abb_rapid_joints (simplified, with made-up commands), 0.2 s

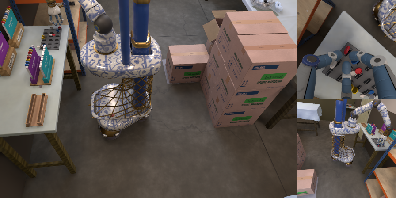R joints 46 47 -1 88 1 46 -146, 421 -382 821, -1 0 -100, -15 99 0, 15, tips 0 -18 146, 12 7 145, -12 7 146. Torso joints 513. Base. Camera -14 1177 1915, -12 -58 -80, -99 13 6
MoveAbsJ [45.8,47.2,-1.1,87.6,0.8,45.6,-145.9], v10, fine, tool0;
g_MoveTo 15.0;
Set_thumb [0.0,-18.1,146.0];
Set_index [12.4,7.2,145.5];
Set_middle [-12.1,7.1,145.6];
Set_torso [512.9];
Set_base [0.0,0.0,0.0];

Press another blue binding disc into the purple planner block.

g_MoveTo 19.7;
Set_thumb [0.0,-17.8,146.1];
Set_index [16.0,8.7,146.4];
Set_middle [-15.4,8.6,146.5];
Set_base [-0.2,-0.1,0.0];
